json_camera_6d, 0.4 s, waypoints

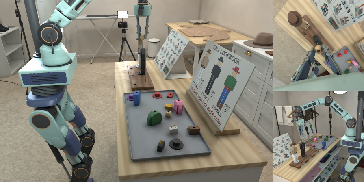R 40 -362 1355, 1 90 44, 94 14 -31, 31. Base. Camera 586, -2 -89 -45
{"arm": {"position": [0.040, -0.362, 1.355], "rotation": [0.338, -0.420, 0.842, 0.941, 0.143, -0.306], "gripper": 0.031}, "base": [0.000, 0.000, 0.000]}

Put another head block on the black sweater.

{"arm": {"position": [0.040, -0.355, 1.370], "rotation": [0.338, -0.428, 0.838, 0.941, 0.141, -0.308], "gripper": 0.023}, "base": [0.000, 0.000, 0.000]}
